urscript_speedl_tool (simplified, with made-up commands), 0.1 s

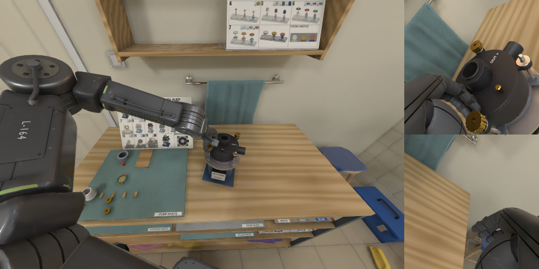R 478 232 146, 0 100 0, 31 0 95, 81, tips 13 -10 103, 18 89 104, 3 90 105, -11 90 102, -24 88 86. L 27 388 358, -2 100 -3, -54 -3 -84, 25, tips 12 -21 105, 20 -59 105, 5 -59 105, -8 -34 55, -18 -33 50. Base. Head 18 42. Camera 614, 0 67 74, 100 0 0

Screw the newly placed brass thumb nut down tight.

right: speedl(in_tool([0.003, 0.002, 0.000, 0.00, 0.00, 0.00]), a=5)
right: rq_move(0)
right: set_thumb([0.000, 0.000, 0.000])
right: set_index([0.000, 0.000, 0.000])
right: set_middle([0.000, 0.000, 0.000])
right: set_ring([0.000, 0.000, 0.000])
right: set_little([0.000, 0.000, 0.000])
left: speedl(in_tool([0.001, 0.005, -0.002, 0.01, -0.01, -1.75]), a=5)
left: rq_move(176)
left: set_thumb([0.000, 0.000, 0.000])
left: set_index([0.000, 0.000, 0.000])
left: set_middle([0.000, 0.000, 0.000])
left: set_ring([0.000, 0.000, 0.000])
left: set_little([0.000, 0.000, 0.000])
set_base([0.000, 0.000, 0.00])
set_head([0.00, 0.00])
